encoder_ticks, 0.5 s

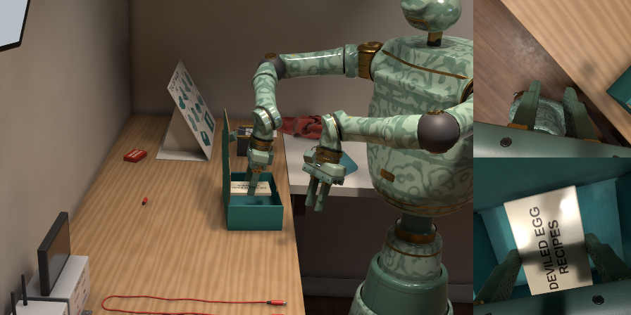R joints 86 40 -101 100 95 -89 115, 491 -203 89, 16 -8 -98, -41 -91 1, 78. L joints 96 23 -105 107 99 -91 119, 458 73 143, 24 3 -97, 9 -100 -1, 28. Torso joints 399. Base. Camera 1382 1293 874, -46 -81 -37, -88 48 4
3023,2499,897,3187,3134,1035,3362,78,3135,2314,854,3262,3176,1008,3404,28,399,0,0,2048

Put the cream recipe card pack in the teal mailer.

2931,2467,888,3112,3033,1117,3326,96,3135,2315,854,3262,3176,1008,3404,28,399,0,0,2048
